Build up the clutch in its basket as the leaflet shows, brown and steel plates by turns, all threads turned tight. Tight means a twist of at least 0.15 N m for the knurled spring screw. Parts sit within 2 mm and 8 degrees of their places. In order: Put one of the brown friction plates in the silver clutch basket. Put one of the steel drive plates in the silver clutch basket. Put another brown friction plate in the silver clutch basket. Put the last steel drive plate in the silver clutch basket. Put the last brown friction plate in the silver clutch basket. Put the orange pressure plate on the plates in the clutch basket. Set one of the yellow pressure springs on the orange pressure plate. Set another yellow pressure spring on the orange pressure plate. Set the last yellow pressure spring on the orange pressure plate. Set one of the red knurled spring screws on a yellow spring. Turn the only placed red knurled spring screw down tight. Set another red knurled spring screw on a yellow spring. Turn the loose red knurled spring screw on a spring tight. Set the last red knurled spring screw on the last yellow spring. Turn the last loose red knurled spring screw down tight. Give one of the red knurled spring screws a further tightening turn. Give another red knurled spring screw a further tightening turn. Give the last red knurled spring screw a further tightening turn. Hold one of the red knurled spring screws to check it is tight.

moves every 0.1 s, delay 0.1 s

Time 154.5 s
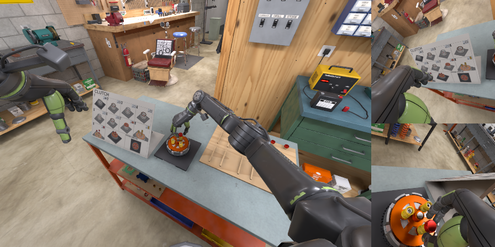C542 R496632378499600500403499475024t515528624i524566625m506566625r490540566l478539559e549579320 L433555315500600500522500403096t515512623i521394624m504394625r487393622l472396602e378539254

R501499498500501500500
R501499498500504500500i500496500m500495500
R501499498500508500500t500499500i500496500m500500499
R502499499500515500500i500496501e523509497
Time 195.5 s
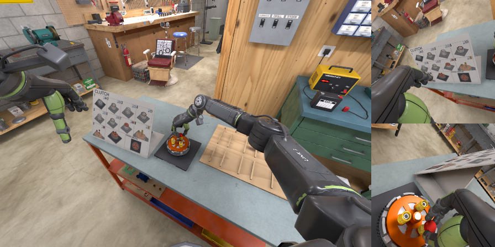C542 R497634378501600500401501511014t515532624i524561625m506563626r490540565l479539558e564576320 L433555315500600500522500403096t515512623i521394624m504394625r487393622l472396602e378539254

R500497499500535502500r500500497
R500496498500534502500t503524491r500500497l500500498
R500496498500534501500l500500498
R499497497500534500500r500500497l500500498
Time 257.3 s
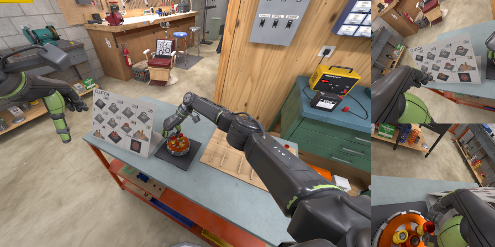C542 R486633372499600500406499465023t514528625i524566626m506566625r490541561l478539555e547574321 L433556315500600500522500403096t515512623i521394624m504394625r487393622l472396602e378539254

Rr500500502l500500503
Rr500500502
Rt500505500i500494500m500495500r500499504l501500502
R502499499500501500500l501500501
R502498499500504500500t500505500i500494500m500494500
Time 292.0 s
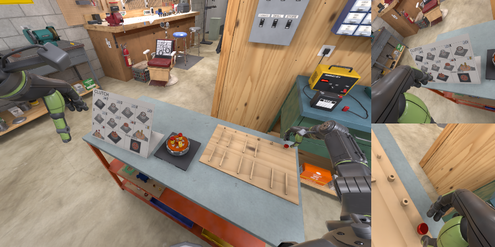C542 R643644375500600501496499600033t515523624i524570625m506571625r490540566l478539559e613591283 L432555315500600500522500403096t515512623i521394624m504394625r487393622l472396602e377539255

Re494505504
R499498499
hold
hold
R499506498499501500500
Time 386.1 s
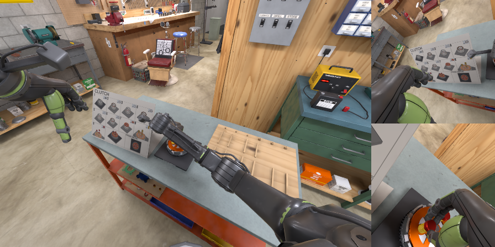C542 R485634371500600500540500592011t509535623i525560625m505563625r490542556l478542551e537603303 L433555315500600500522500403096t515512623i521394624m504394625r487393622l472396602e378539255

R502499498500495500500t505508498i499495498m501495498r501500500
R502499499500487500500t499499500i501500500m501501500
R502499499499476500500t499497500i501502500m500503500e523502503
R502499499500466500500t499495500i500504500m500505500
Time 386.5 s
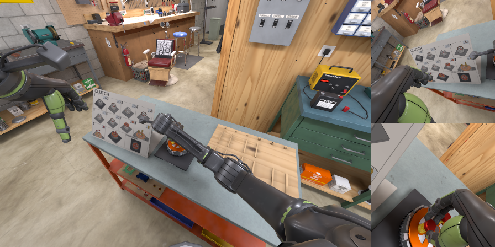C542 R485634371500600500527500596014t510534623i525562626m506564626r491543556l478542551e539604304 L433555315500600500522500403096t515512623i521394624m504394625r487393622l472396602e378539255

R502499499500462500500t502494500i499505499m500505499r499500503l500498504
R502499499500461500500t504495501m501503500r499499504l500499503
R502498500500461501500t505497501i498502500m501498500r499498507l501498506
R501498500501463501500i499500500r500499504l501499504
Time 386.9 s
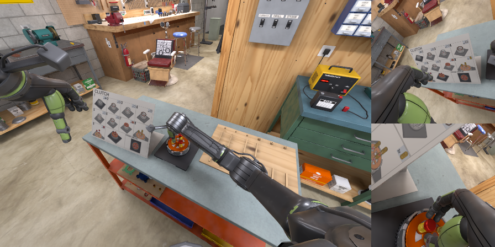C542 R486634371501600499472501596025t512528624i525567625m506569625r490542559l478540554e552605305 L433555315500600500522500403096t515512623i521394624m504394625r487393622l472396602e378539255

R501497500501477501500r500501504l500500503
R501498500500491501500i500499500r500500502l500500502
Rr500500502
hold
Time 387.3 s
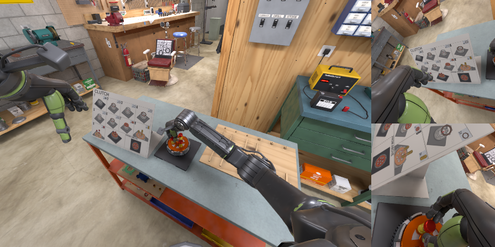C542 R486634371500600499446501584024t514527624i524567625m507566625r490541564l478539558e559603306 L433555315500600500522500403096t515512623i521394624m504394625r487393622l472396602e378539255

Rt501505500i500496500m500495500r500499502l501500501
R502499499
Rt501505500i500496500m500495500
R502499499t500504500i500495500m500500499
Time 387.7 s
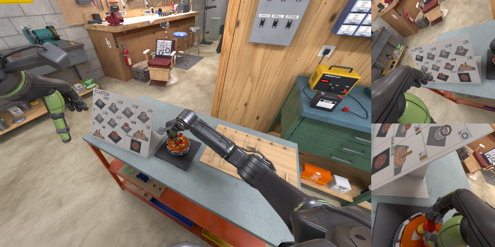C542 R486634371500600500446501584018t515531624i524563625m507564626r490540566l479539559e559603306 L433555315500600500522500403096t515512623i521394624m504394625r487393622l472396602e378539255

R502499499500502500500t500504499i499498500m499496499
R502499499500508500500t502516494i498493497m499490496r500500498l500500498
R501499499500515500500t502522492i498489496m499487495r500500497
R501499499500518500500l501500497
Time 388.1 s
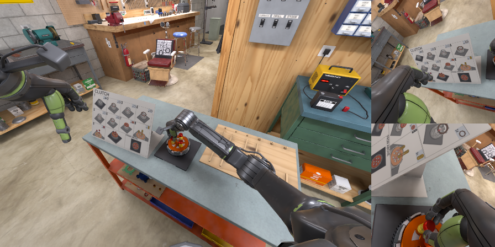C542 R486634371500600499453501588014t515533624i523562625m506563626r490540565l479539558e558604306 L433555315500600500522500403096t515512623i521394624m504394625r487393622l472396602e378539255

R501499499500519500500t504522491i498488496m499486494r500500497e489501500
R502499499500519500500t506525490i498488496m499484493r500500497l501501498
R502499499500519500500t507528488i497487495m499483492l500500498
R502499499500519500500t509529487i497486495m500482492r500500497l500500498
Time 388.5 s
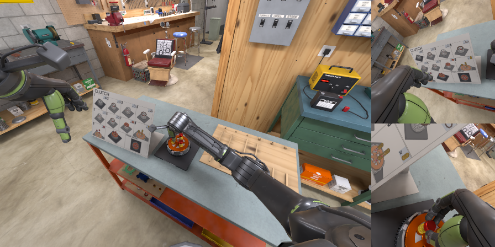C542 R486634371500600500479500598013t511534623i525561625m506563626r490540561l479540556e554605305 L433555315500600500522500403096t515512623i521394624m504394625r487393622l472396602e378539255

R502499500500519499500l500500498
R502499500499519499500r500501497l500501498
R502499499499519500500t513529487m498481491l500501498
R502499499500519500500
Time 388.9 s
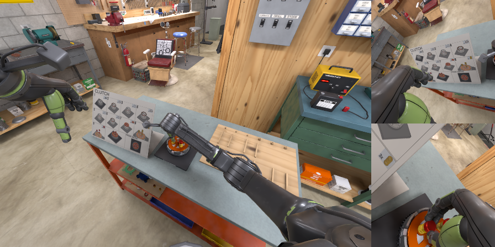C542 R486634371500600499507501600012t508535623i525559625m508563626r490540559l479540553e547605305 L433555315500600500522500403096t515512623i521394624m504394625r487393622l472396602e378539255

R503499499500519499500t516529487r500501498l500501498
R503499498499519499500
R502499498499518500500t517530487
R502499498500512500500t518529487r499501499
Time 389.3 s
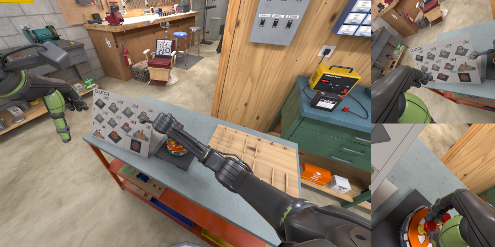C542 R486634371500600500533500594012t508535623i525559625m508563626r490542556l478541551e540604304 L433555315500600500522500403096t515512623i521394624m504394625r487393622l472396602e379539255

hold
Rt519530486i496487494m497480490r499502499
hold
R503499498499500500500t514523491i497490496m498485493r500501500
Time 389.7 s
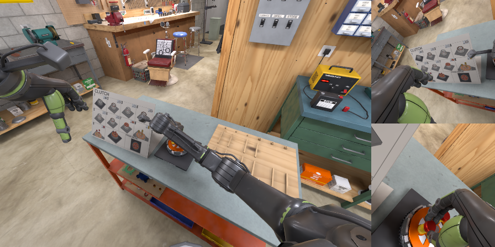C542 R485633371500600500540500592012t508535623i524560625m506563626r490543556l478542551e537603303 L433555315500600500522500403096t515512623i521394624m504394625r487393622l472396602e378539255

R502499499499495500500t505508498i499496499m502496499r500499500
R502499499499488500500t499498500i500499500m503503501
R502499499500476500500t499497500i500502500m502505501e523502503
R502499499500466500500t498495500i500503500m501507500
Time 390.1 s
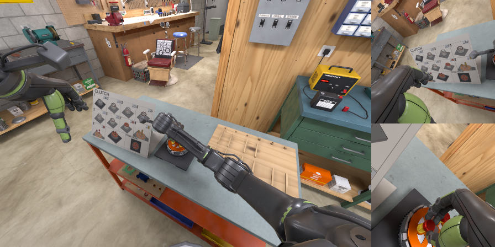C542 R486633371500600499527501596015t509533623i525562625m507564626r490542556l478542551e539604304 L433555315500600500522500403096t515512623i521394624m504394625r487393622l472396602e378539255

R502499499500462500500t502494500i499504499r500500503l500499504
R501499499500461501500t504495501i499504500m500501499r500499504l500499503
R501499499501461501500t505498501i498503500r500498507l501498506
R501498500501463501500t504500501i499500501m499498500r500500504l500500503
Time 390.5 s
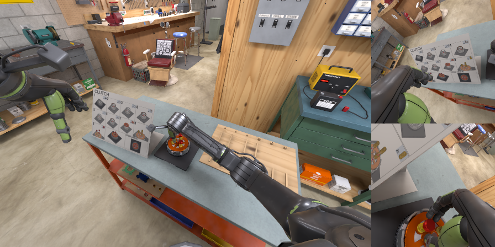C542 R486634371501600499473501596026t511527624i524567625m507568626r490541559l478540554e552605305 L433555315500600500522500403096t515512623i521394624m504394625r487393622l472396602e378539255

R501498500501476501500i500499500r500500504l500500503
Rr500500502l500500502
Rt501500500m500499500r500500502
Rr500500502
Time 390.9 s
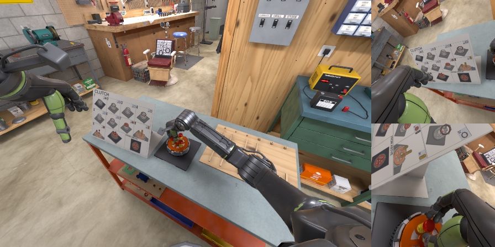C542 R486634371500600500447500585024t514528625i524566625m506567626r490541564l478540558e559603306 L433555315500600500522500403096t515512623i521394624m504394625r487393622l472396602e378539255

Rt501505500i500496500m500494500r500499502l501499502
hold
Rt500505500i500496500m500494500
Rt500505500i500501500m500500499
Rt501511497i499495499m500493497r500500499l500501499
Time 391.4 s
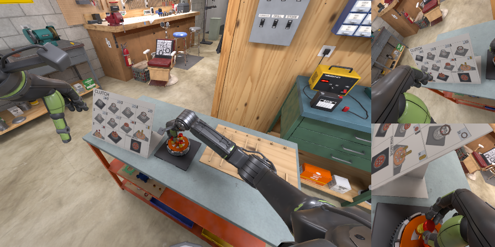C542 R486634371500600500447500585017t515531625i524564625m506563626r490540566l479539560e559603306 L433555315500600500522500403096t515512623i521394624m504394625r487393622l472396602e378539255

Rt502523491i498489496m499488494r500500497l501500497
Rt503531485i497483494m499483492
Rt503530486r500500497l501500497
R501498499500501500500t502523491i498487496m500486494r500500497l501500497
R501498499500508500500t502521492i498489496m500487495
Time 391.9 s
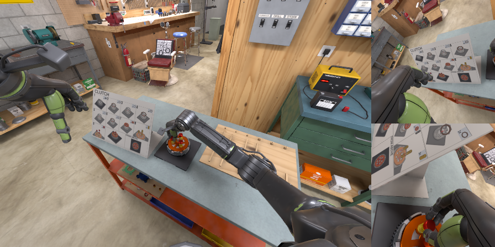C542 R486634371500600500447500585013t516534624i523563625m506562625r490540563l479539556e559603306 L433555315500600500522500403096t515512623i521394624m504394625r487393622l472396602e378539255

R500498499500515500500r500500497l500500498
R500498499500518500500t502521492r500501497l500500498
R501498499499518500500e489500500
R501498499499519500500t505524490i498488496m499485493r500501498l500501498
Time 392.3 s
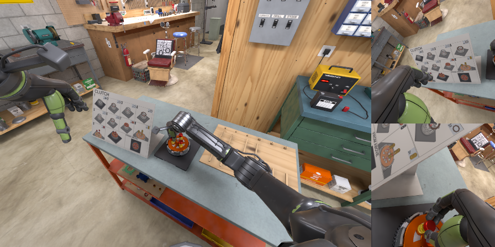C542 R486634371500600500466500594014t512534624i523562625m507563626r490540559l479539554e556605305 L433555315500600500522500403096t515512623i521394624m504394625r487393622l472396602e378539255

R501498499500519500500t507527489i498487496m499483492r500501498
R502498499500519500500t509530486i498487495m499481491
R502498499500519500500t511530487r500501499l500501499
R502498498500519499500t512530487
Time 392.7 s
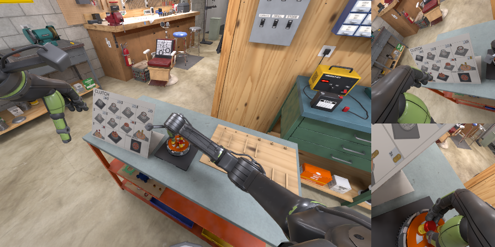C542 R486634371500600500493500600012t509534623i524560624m509563626r490541557l479540552e551605304 L433556315500600500522500403096t515512623i521394624m504394625r487393622l472396602e378539254

R502498498499519499500t514530487i497489496m496480490r499501499l500501499
R502498498499519500500
R503498498500519500500t517530486m496478489r499501499
R503498498500519500500
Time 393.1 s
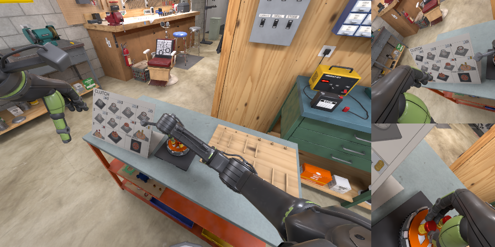C542 R485634371499600500520500598011t507536623i524560624m506564626r490542556l478541551e544605304 L433556315500600500522500403096t515512623i521394624m504394625r487393622l472396602e378539254

R503498499499519499500t519529486i497488495m500480490l500501500
R503498499499512499500
hold
Rt520529486i496487495m498479490r500501500
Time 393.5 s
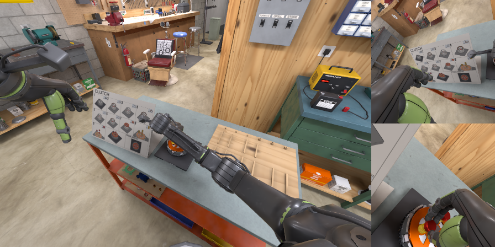C542 R486634371500600500539500592011t507536623i525559624m507563626r489542556l478542551e537603303 L433556315500600500522500403096t515512623i521394624m504394625r487393622l472396602e379539254

hold
Rt515523491i497490497m499484493
R503498499500496500500t506508498i499496499m502495498r500499500
R503498499500488500500t499499500i500501500m503503501e513500504
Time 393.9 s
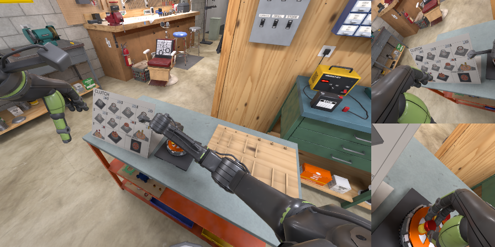C542 R485634371500600500538500592010t508536623i525560625m504562625r490543556l478542551e537603303 L433555315500600500522500403096t515512623i521394624m504394625r487393622l472396602e378539255

R503498499499476500500t499497499i500503499m502505500
R503499499500467500500t499495500i500504500m502506500
R502499499500462500500t503493500i499505500m501505499r500499504l501498502
R501499499500460500500t506494501i499505500m500500499l501497504
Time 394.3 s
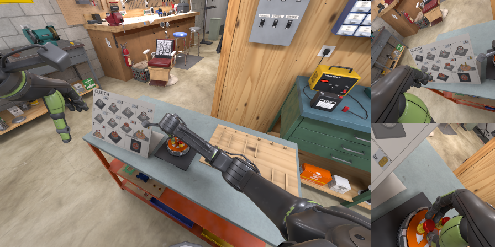C542 R486634371500600500502500600020t507532623i526564625m507568626r490542556l478542551e546605305 L433555315500600500522500403096t515512623i521394624m504394625r487393622l472396602e378539255

R501498500500460501500t506497501i498503500r500499507l500499504
R502498500500463501500i499499500m500498500r500499505l500499503
R502498500501476501500t502500501r500499504
Rr500500502l501500502
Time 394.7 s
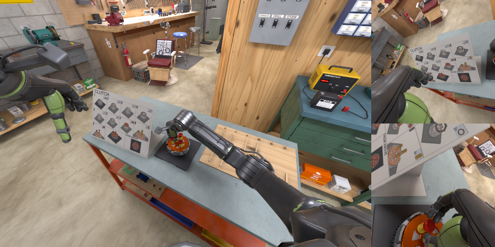C542 R486634371501600499450501587025t514527624i524567625m507567625r490540563l478540556e557603306 L433555315500600500522500403096t515512623i521394624m504394625r487393622l472396602e378539255

Rr500500502l501500502
hold
R501499499500500500500t501506500i500497501m500495500l500499503
R501499499
R500499499i500496500m500495500
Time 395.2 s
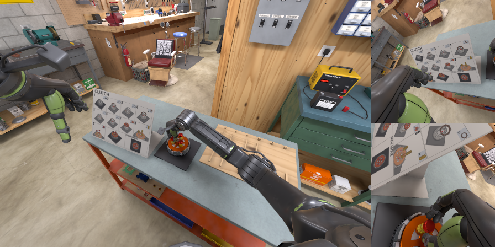C542 R486634371500600500447500585023t515528625i524566625m507566625r490540566l479539558e559603306 L433555315500600500522500403096t515512623i521394624m504394625r487393622l472396602e378539255

Rt500505500i500499500m499500500
Rt501507498i499496499m499496499l501500500
Rt502519493i498490497m499491496r500500498l501501498
R501500499t504529487i498484494m499485493r500500497
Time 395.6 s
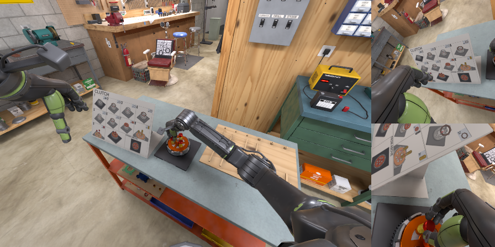C542 R486634371500600500447500585016t515533625i524563626m506563626r490540566l479539560e559603306 L433555315500600500522500403096t515512623i521394624m504394625r487393622l472396602e378539255

Rt504531486i498484494m500484492l501500497
R501499499t503523491i498488496m500488495r500500497l501500497
Rt503521492i498490497m500490496r500500497
R500499499500501500500t502521492l500500498
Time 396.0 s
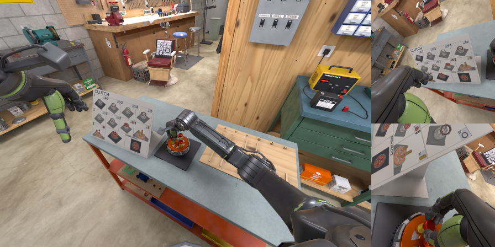C542 R486634371500600500447500585013t515534624i524562625m506562625r490540562l479539556e559603306 L433555315500600500522500403096t515512623i521394624m504394625r487393622l472396602e378539255

R501499499500507500500r500500497l500500498
R501499499500515500500
R500499499500518500500t503521492r500501497l500501498
R501499499500519500500t505522491i498489496m499487494l500501498
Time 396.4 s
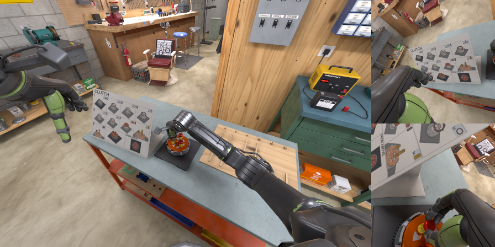C542 R486634371500600500460500591013t513534624i524561625m506563625r490540559l479539554e557604306 L433555315500600500522500403096t515512623i521394624m504394625r487393622l472396602e378539255

R501499499500519500500t507525489i497488495m499485493r500501498e488500500
R501499499500519500500t508528488i497487495m499484493r500501499l500501498
R501499499500519500500t510529487i497486495m500483492r500501499
R502499499499519500500l500501499
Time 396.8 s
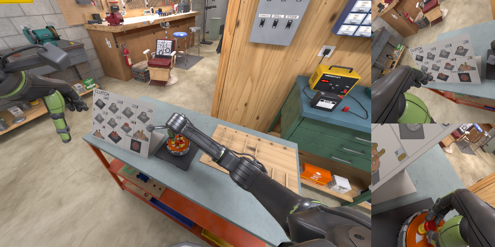C542 R485634371500600500486500599012t509535623i524560625m505563625r490541557l478541551e552605305 L433555315500600500522500403096t515512623i521394624m504394625r487393622l472396602e378539255

R502499499499519500500t513529487r499501499
R502499499500519500500
R502499499500519499500t515529487r500501499
R503499499499519499500
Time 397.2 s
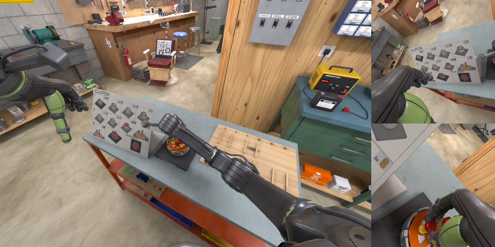C542 R485634371499600500514500599011t507536623i525558624m507565625r490542556l478542551e546605304 L433555315500600500522500403096t515512623i521394624m504394625r487393622l472396602e378539255

R503499499499519500500t518529487m498480491
R503499498499518500500
R503499498500512499500t520529487
hold
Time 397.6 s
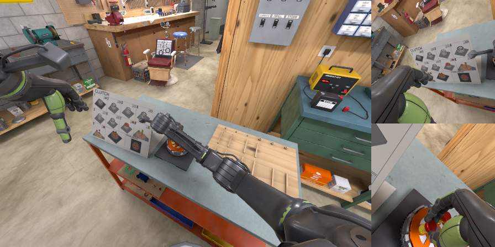C542 R485634371499600500538500593010t506536623i525558624m508565626r490543556l478542551e538604303 L433555315500600500522500403096t515512623i521394624m504394625r487393622l472396602e379539254

R503499498499502500500t522529486i496489495m497479490
hold
Rt515523491i497491497m498484493
R503499498t506508498i499496499m501495498
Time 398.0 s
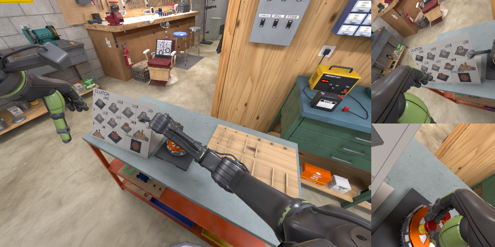C542 R485634371500600500540500592010t508536623i525559625m505564625r490543556l478542551e537603303 L433555315500600500522500403096t515512623i521394624m504394625r487393622l472396602e378539255

Rt499498500i500499500m502502500
Rt499496500i500502499m501504500
Rt499495500i500504499m501505500
Rt504490501i500507500m500506500r500500503l500499504
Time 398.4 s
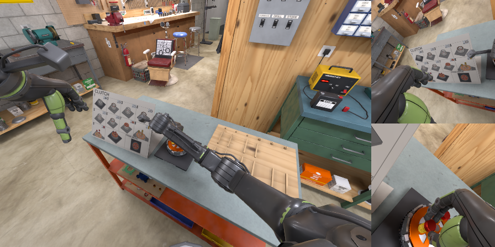C542 R485634371500600500540500592016t506534623i526561625m507568626r490543556l478542551e537603304 L433555315500600500522500403096t515512623i521394624m504394625r487393622l472396602e378539255

Rt506492502i499507501m500503500r500499504l500499503
Rt507495502i498506501m499498500r500498507l501498506
R501498500t505499501i497502501r500499504l500500503
R501491500500499500500i498500500r500500504l500500503
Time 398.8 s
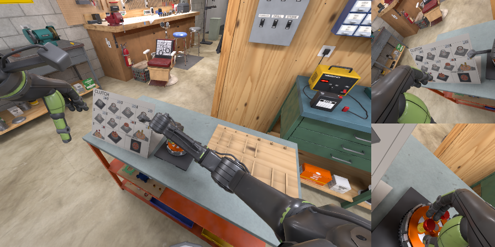C542 R486634371500600499540501591030t513525625i525569625m507570626r490541561l478540556e537603304 L433555315500600500522500403096t515512623i521394624m504394625r487393622l472396602e378539255

R501484499500497500500r500500502l500500502
R502484499500491500500i500499500r500500502
R504489498500484500500r500500502e518500505
R507494496500482500500r500500502l501500501
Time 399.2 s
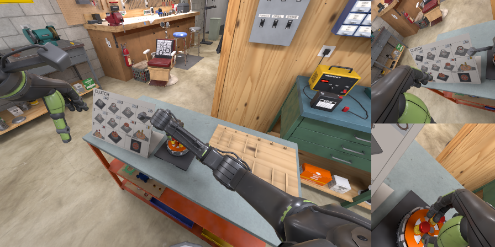C542 R486629371500600499532501595028t514526625i524569626m507568626r490541564l478540558e538602305 L433555315500600500522500403096t515512623i521394624m504394625r487393622l472396602e378539255

R510497495501482501500r500499501
R511499494500481501500r500499501
R511499495500481500500l500499501
R511499495500481500500
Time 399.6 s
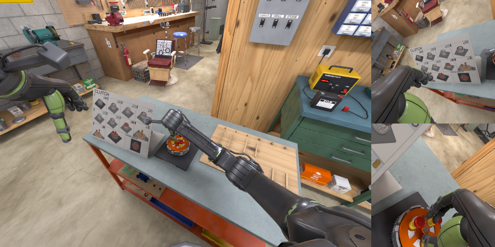C542 R489628369500600499504501600028t514526625i524568626m507568626r490540566l479540559e549604305 L433555315500600500522500403096t515512623i521394624m504394625r487393622l472396602e378539255

R511498494500481501500
R511499494500482501500
R511499494500482500500
R511499495500481500500
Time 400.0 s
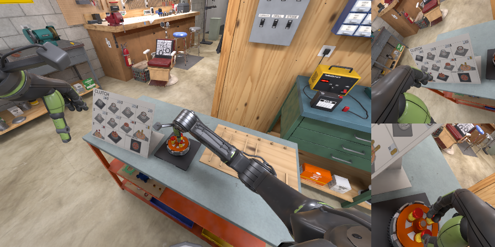C542 R493628367500600499476501597028t514526625i524568626m507568626r490540566l479539560e559606304 L433555315500600500522500403096t515512623i521394624m504394625r487393622l472396602e378539255

R509500495500482500500
R506504496500483500500
R503508498500485501500
R502512499500491501500
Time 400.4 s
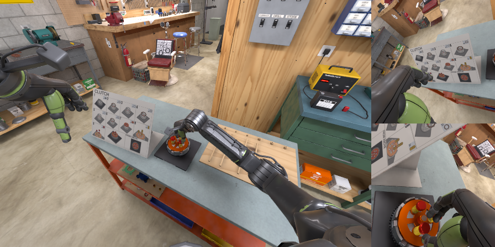C542 R496629365501600499451501587028t514526625i524568626m507568626r490540566l479539560e567605303 L433555315500600500522500403096t515512623i521394624m504394625r487393622l472396602e378539255

R501512499
R501508499
hold
hold
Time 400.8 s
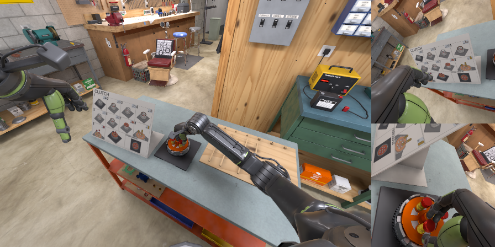C542 R496634365500600499447501584028t514526625i524568626m507568626r490540566l479539560e569606302 L433555315500600500522500403096t515512623i521394624m504394625r487393622l472396602e378539255

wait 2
Rt501506500i500494500m500494500
R501499500
Rt500506500i500494500m500494500
R501499500500501500500t500505500i500498500m500499500
R501499499500508500500t500502499i500499499m500500499
